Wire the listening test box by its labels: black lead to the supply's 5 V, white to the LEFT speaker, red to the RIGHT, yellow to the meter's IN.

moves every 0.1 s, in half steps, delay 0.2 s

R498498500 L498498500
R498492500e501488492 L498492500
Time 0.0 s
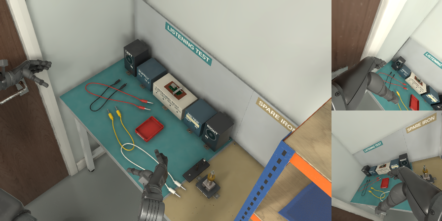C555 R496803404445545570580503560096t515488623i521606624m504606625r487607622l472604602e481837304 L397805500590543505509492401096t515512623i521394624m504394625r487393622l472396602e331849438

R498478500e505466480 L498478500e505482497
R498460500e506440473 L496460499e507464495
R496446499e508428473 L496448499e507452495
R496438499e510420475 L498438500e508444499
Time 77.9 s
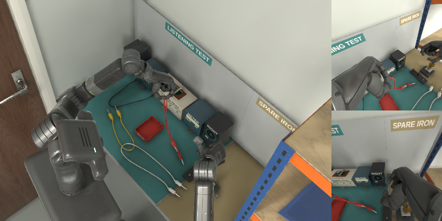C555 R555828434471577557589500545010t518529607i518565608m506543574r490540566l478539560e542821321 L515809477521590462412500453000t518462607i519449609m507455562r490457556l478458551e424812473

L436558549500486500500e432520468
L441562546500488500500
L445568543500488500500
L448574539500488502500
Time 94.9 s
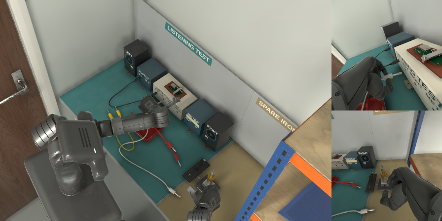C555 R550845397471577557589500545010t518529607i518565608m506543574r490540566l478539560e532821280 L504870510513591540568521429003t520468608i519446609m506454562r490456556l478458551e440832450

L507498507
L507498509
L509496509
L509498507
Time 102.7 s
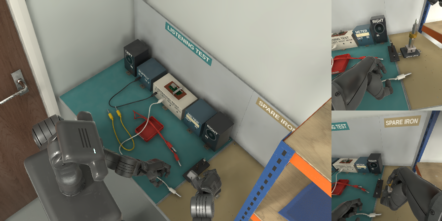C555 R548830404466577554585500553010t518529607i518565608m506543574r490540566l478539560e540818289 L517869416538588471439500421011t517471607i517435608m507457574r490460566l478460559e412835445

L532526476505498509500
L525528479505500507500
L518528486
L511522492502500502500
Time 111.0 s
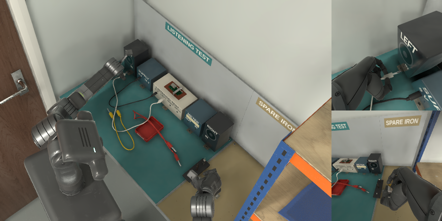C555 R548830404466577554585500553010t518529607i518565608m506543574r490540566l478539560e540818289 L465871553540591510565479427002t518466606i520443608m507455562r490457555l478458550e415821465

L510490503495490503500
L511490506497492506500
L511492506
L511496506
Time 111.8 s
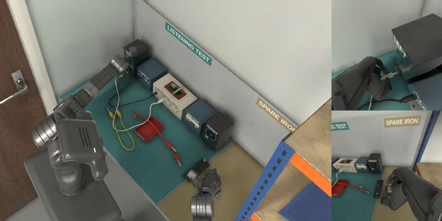C555 R548830404466577554585500553010t518529607i518565608m506543574r490540566l478539560e540818289 L468870555537592510569479431002t518466606i520443608m507455562r490457555l478458550e421819467

L508498503
hold
L500496498
hold
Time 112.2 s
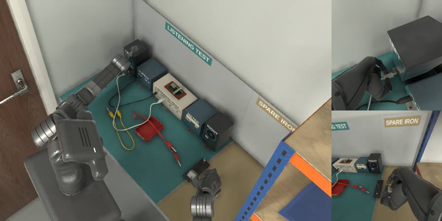C555 R548830404466577554585500553010t518529607i518565608m506543574r490540566l478539560e540818289 L469870556537592510569479431002t518466606i520443608m507455562r490457555l478458550e424818468

hold
hold
L513496508
L526494518
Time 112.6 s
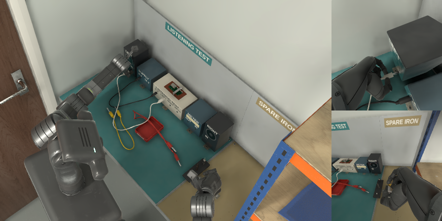C555 R548830404466577554585500553010t518529607i518565608m506543574r490540566l478539560e540818289 L469870556537592510569479431002t518466606i520443608m507455562r490457555l478458550e424818468

L532492519t502490495i501511494r500500501l500500501
L528492514t502488493i501513492
L529492512t503486492i502515490
L527492512t503484491i502517489
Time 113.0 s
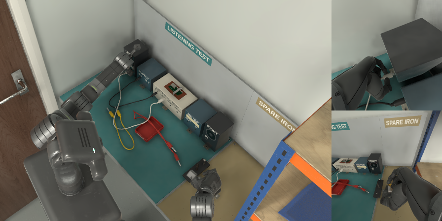C555 R548830404466577554585500553010t518529607i518565608m506543574r490540566l478539560e540818289 L472870559537592509570479431002t517466606i520443608m507455562r490457556l478458551e429816470

Lt504482490i502519487
Lt505480488i504520485
L516492502
hold
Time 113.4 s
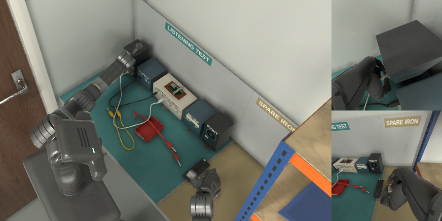C555 R548830404466577554585499553010t518529607i518565608m506543574r490540566l478539560e540818289 L474870560537592510570479431001t516465605i518443608m507455562r490457556l478458551e432814471

Li505520486
hold
L514492502
L506494499
L501496496
L495498493
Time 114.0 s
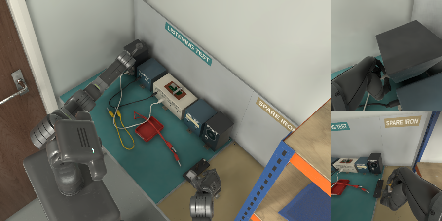C555 R548830404466577554585499553010t518529607i518565608m506543574r490540566l478539560e540818289 L474870560537592510570479431001t516465605i518443608m507455562r490457556l478458551e432814471

L495498493
hold
hold
hold
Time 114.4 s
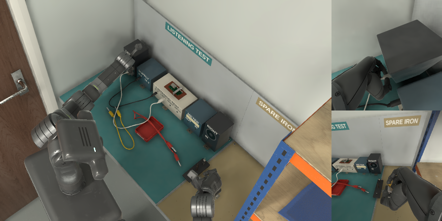C555 R548830404466577554585500553010t518529607i518565608m506543574r490540566l478539560e540818289 L474870560538592510569479431001t518465606i518443608m507455562r490457556l478458551e430815470

L499498496t502489495i502511494
L501498496t499500500i500501500
Lt500501500i500499500
Lt500502500i500499500
Lt501503500i500499499
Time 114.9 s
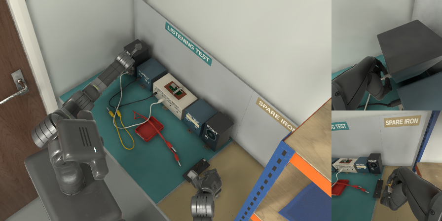C555 R548830404466577554585500553010t518529607i518565608m506543574r490540566l478539560e540818289 L473870560537592510569479431002t517466606i518443608m507455562r490457556l478458551e430815470

Lt500503500i500498499
Lt500506501i499493499m500501504r500502503l501502502
Lt499504500m500501506r500501503l500501503
Lt500501500i500496500m500500507r500502506l501502505
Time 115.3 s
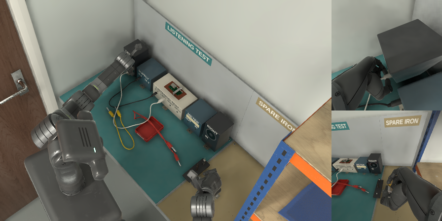C555 R548830404466577554585500553010t518529607i518565608m506543574r490540566l478539560e540818289 L473870560537592510569479431006t518469606i518440608m507455562r490457556l478458551e430815470

L498492498m500500506
L491476491m500500506
L482456483500502498500r500500502l500500502
L481430479500510498500r500500502
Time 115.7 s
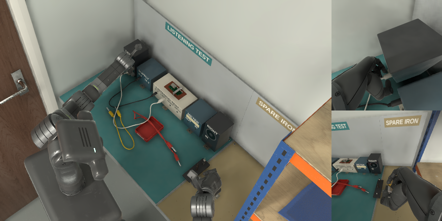C555 R548830404466577554585500553010t518529607i518565608m506543574r490540566l478539560e540818289 L473870559537592510569479431011t518471606i518434607m507456571r490459562l479460556e429816470

L485410480503518496500r500500502l500500502e439492505
L495392481503526496500r500500502
L503384482503532494500
L511382477503538494500r500501501l501500501
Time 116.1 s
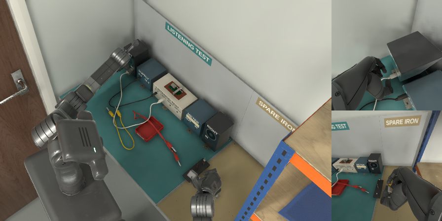C555 R548830404466577554585500553010t518529607i518565608m506543574r490540566l478539560e540818289 L470858556539592508565479427011t518471606i518434607m507456574r490459564l478460558e421816470

L517386468503540492500
L527402449503542492500
L538418433503544492500
L551448414503544492500
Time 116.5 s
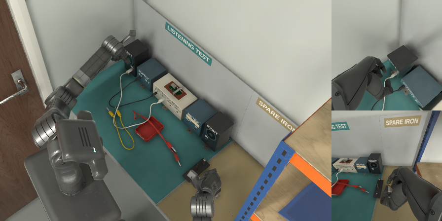C555 R548830404466577554585500553010t518529607i518565608m506543574r490540566l478539560e540818289 L472837552543590501545479413011t518471606i518434607m507456574r490460566l479461559e413811472

L556468405503542492500
L561488398503538492500e487522480
L561494398503536494500
L561500396503536494500
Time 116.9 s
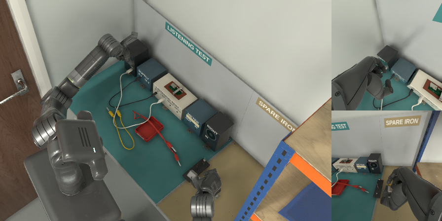C555 R548830404466577554585500553010t518529607i518565608m506543574r490540566l478539560e540818289 L481825536546588490517480404011t518471606i518434607m507456574r490460566l479460559e409812471

L561498396503536492500
L561498398503536492500
L561498398503536494500
L561498400503536494500
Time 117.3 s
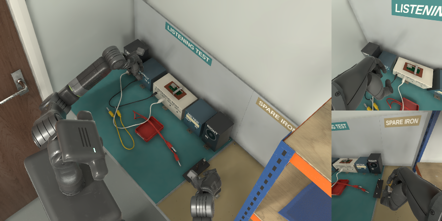C555 R548830404466577554585500553010t518529607i518565608m506543574r490540566l478539560e540818289 L493824516546587481493482402011t518471606i518434607m507456574r490460566l479460559e408817467

L561498400503536494500
L561496398503536492500
L561498398503536492500
L559506399503536492500
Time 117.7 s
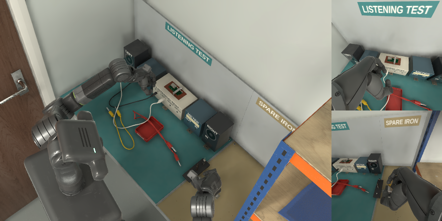C555 R548830404466577554585500553010t518529607i518565608m506543574r490540566l478539560e540818289 L506824494543585471466486407011t518471606i518434607m507456574r490460566l479460559e413821464

L559516399503538494500
L556534407503542492500
L550556418503544492500
L540584435503544492500
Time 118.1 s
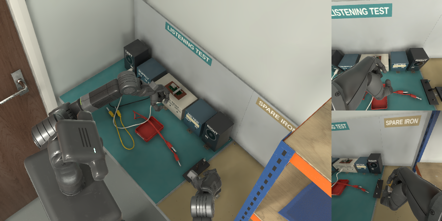C555 R548830404466577554585500553010t518529607i518565608m506543574r490540566l478539560e540818289 L516826476539584464446489416011t518471606i518434607m507456574r490460566l479460559e417824461

L529598452503542492500
L518610470505540493500
L513612482505536493500
L508604489503532494500
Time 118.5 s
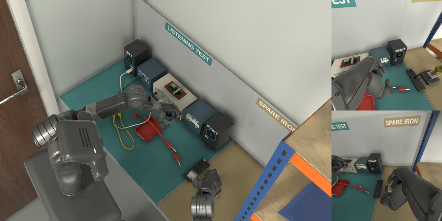C555 R548830404466577554585500553010t518529607i518565608m506543574r490540566l478539560e540818289 L525843461530584454421495438011t518471606i518434607m507456574r490460566l479460559e418829456

L505590493503526494500
L505570495503520496500
L503554494503516496500
L503528496
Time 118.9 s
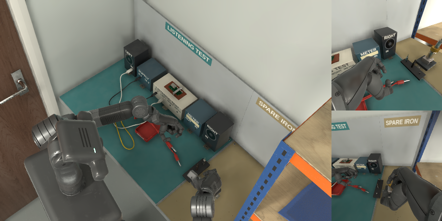C555 R548830404466577554585500553010t518529607i518565608m506543574r490540566l478539560e540818289 L526860459524584451411499454011t518471606i518434607m507456574r490460566l479460559e417830454

L500510498
hold
hold
hold
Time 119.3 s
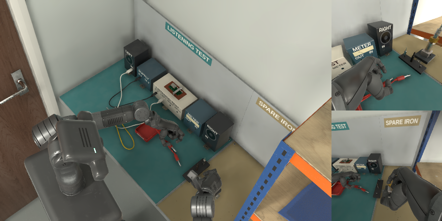C555 R548830404466577554585500553010t518529607i518565608m506543574r490540566l478539560e540818289 L527868459522584450408500461011t518471606i518434607m507456574r490460566l479460559e418831453

hold
L498498500
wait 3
L506508489504502503500
L512516475506502503500
L516526460510502503500
L518530456510502503500
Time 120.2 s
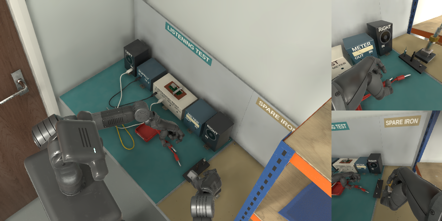C555 R548830404466577554585500553010t518529607i518565608m506543574r490540566l478539560e540818289 L527869457521585451408500461011t518471606i518434607m507456574r490460566l479460559e419831453

L516532460510502503500
L512530471506502503500
L507526483
L503520490
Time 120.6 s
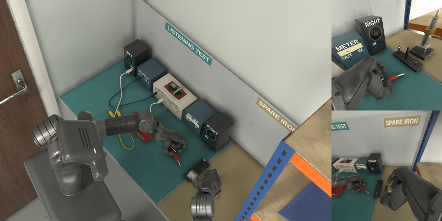C555 R548830404466577554585500553010t518529607i518565608m506543574r490540566l478539560e540818289 L530875450518588456407500463011t518471606i518434607m507456574r490460566l479460559e422834449

L503510496502500500500
L504504499
L504504501l500501501
hold
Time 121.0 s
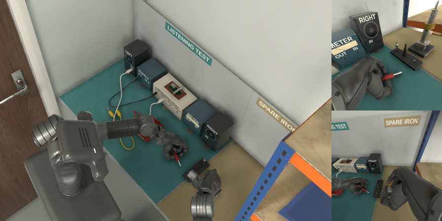C555 R548830404466577554585500553010t518529607i518565608m506543574r490540566l478539560e540818289 L531878449517588457407500463011t518471606i518434607m507456574r490460566l479460559e423835447

L500502500
Ll499500501
Ll499500502
hold
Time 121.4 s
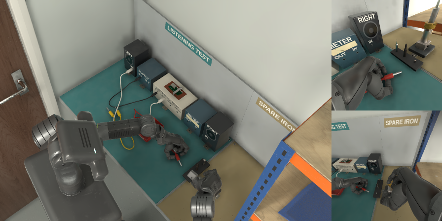C555 R548830404466577554585500553010t518529607i518565608m506543574r490540566l478539560e540818289 L532879449517589457407500463011t518471606i518434607m507456574r490460566l479461559e424835447

L498502500
hold
Ll500500501
hold
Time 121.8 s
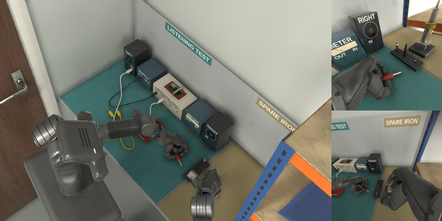C555 R548830404466577554585500553010t518529607i518565608m506543574r490540566l478539560e540818289 L532878449517589457407500463011t518471606i518434607m507456574r490460566l478461560e424835447

Ll501500501
Lt500495500i500504500l501500500
hold
Li500504500
L498500500t500503500i500504500
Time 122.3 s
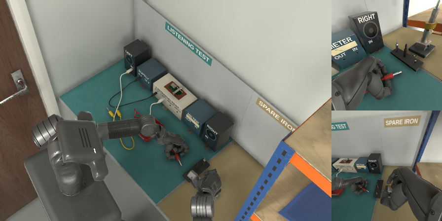C555 R548830404466577554585500553010t518529607i518565608m506543574r490540566l478539560e540818289 L532878449517589457407500463010t518470606i518435607m507456574r490460566l479461560e424835447

Li501504500
Li501504500
Li501505500
hold
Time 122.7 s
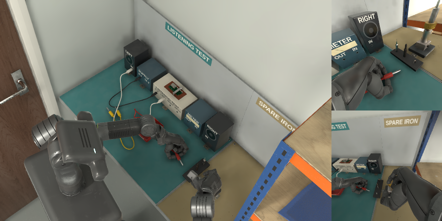C555 R548830404466577554585500553010t518529607i518565608m506543574r490540566l478539560e540818289 L532878449517589457407500463006t518469606i518441608m507456574r490460566l479461559e424835447

Li500502500
L498502500t501490496i501507496m500500499r500499499l500500499
Lt502482491i503514490m500500497r500500497l500500498
Lt502477488i504518486l500500497
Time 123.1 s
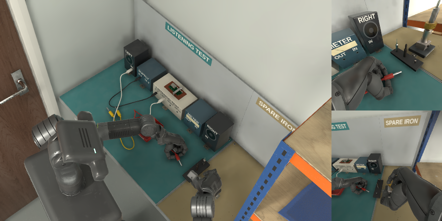C555 R548830404466577554585500553010t518529607i518565608m506543574r490540566l478539560e540818289 L532878449517589457407500463006t518471606i519444608m507456574r490460566l479461559e424835447

Lt502480489m500500497r500500497
Lt502479488i505521485m500500497r500500497l501500497
Lm500500497r500500497
Li505521485m500500497r500500497l501499498
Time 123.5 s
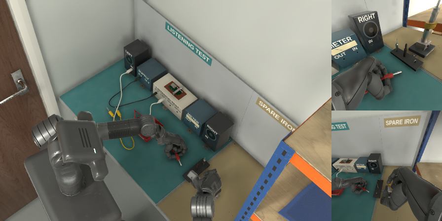C555 R548830404466577554585500553010t518529607i518565608m506543574r490540566l478539560e540818289 L532879449517589457407500463002t518467606i519444607m507456571r490460563l479461556e424835447

L500500500m500500497r500500497l500500498
L500496500500498500500
L497476504500492500500m500500497r499499498l500499498
L495456509502484500500
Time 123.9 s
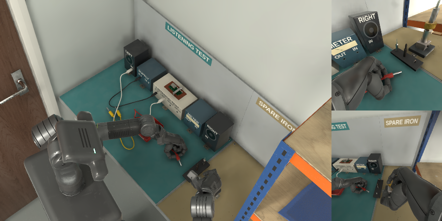C555 R548830404466577554585500553010t518529607i518565608m506543574r490540566l478539560e540818289 L532879449517588457407500463001t518466606i519444608m507456567r491460559l479460554e424835447

L489442519506472499500t502484491i504518487m500500497r499499498l500499499
L484444526510460499500t501489493i503515490m500500497r500499498l500499498
L481450534510452499500t501491495i503513492m500499498
L480456540512446500500t501489493i503515490r500498499l500499499
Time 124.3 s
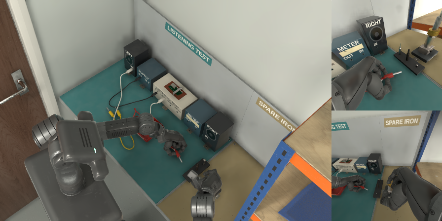C555 R548830404466577554585500553010t518529607i518565608m506543574r490540566l478539560e540818289 L531872451522589460411501454001t518466606i519444608m507456564r490459557l479459552e422835446

L480462544512446500500t502486492i504517488
L479468546512444500500t502484491i504519487
L477476547512446500500t502482489i505520485
R497498506500498500500 L477484549512444500500t502480487i505522483
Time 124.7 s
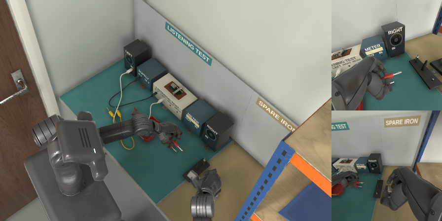C555 R548830404466577554585500553010t518529607i518565608m506543574r490540566l478539560e540818289 L527863460534592479436507424002t518466606i518444608m507455562r490458556l478458550e420840435

R489492523500494500500 L477492551512444500500e520514458
R478484543500490500500 L476498553512446500500e519506479
R466478568500486500500 L478500555512446500500e519502495
R458474585500484500500 L478502555512446500500t502482489i505520484e524498503
